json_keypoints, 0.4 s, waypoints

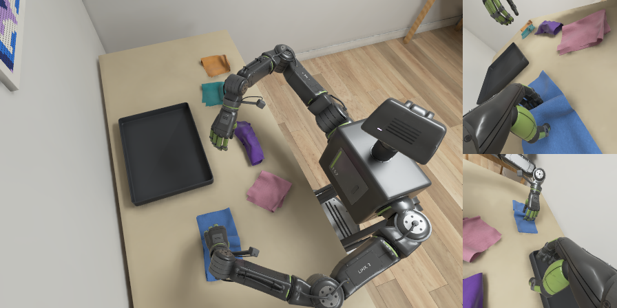R 430 -291 949, -1 1 -100, 71 71 0, 41, tips 15 19 124, 21 75 125, 4 75 125, -12 76 122, -28 78 109. L 562 21 795, 0 -2 -100, 13 99 -2, 43, tips 15 -20 124, 21 -77 125, 4 -78 125, -13 -77 122, -27 -79 109. Base. Camera 618 276 1835, -18 -49 -85, -94 33 0
{"right": {"points": [430.5, -292.6, 1069.0, 408.2, -313.0, 948.9, 451.6, -269.9, 949.1], "thumb": [15.2, 18.9, 124.0], "index": [21.3, 75.0, 125.3], "middle": [4.1, 75.2, 125.1], "ring": [-12.4, 75.7, 121.6], "little": [-27.6, 77.6, 109.4]}, "left": {"points": [561.6, 23.5, 915.2, 566.1, 51.9, 794.5, 557.7, -10.6, 796.0], "thumb": [14.7, -19.5, 123.6], "index": [21.0, -77.4, 125.2], "middle": [4.1, -77.8, 125.0], "ring": [-12.6, -76.9, 122.0], "little": [-27.5, -78.5, 109.4]}, "base": [0.0, 0.0, 0.000]}

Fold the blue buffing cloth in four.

{"right": {"points": [430.8, -292.2, 1068.9, 408.3, -312.8, 948.8, 451.9, -269.5, 949.0], "thumb": [15.3, 18.7, 124.0], "index": [21.2, 74.6, 125.3], "middle": [4.1, 75.3, 125.1], "ring": [-12.3, 75.5, 121.6], "little": [-27.6, 77.5, 109.4]}, "left": {"points": [562.2, 29.6, 909.6, 564.2, 43.4, 789.2, 559.8, 10.2, 790.0], "thumb": [16.6, -41.8, 119.1], "index": [21.0, -65.4, 123.1], "middle": [4.1, -71.2, 123.8], "ring": [-12.6, -71.6, 122.0], "little": [-27.6, -73.4, 109.4]}, "base": [0.1, 0.1, 0.000]}
